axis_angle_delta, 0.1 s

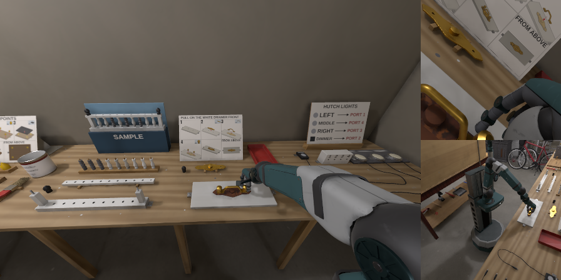R 518 117 905, 0 0 -100, 98 21 0, 4, tips 5 32 124, 26 60 126, 7 43 70. Base. Head 12 31. Camera 28 191 1453, 84 17 -52, 20 -98 0

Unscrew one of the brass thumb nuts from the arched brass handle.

position: 0.1 -0.1 -0.1; rotation: -0.17 -0.77 -0.61 0.1; gripper: 0.0; thumb: -0.5 0.2 0.0; index: 0.3 -0.1 0.0; middle: 0.0 0.0 0.0
base: 0.0 0.0 0.0
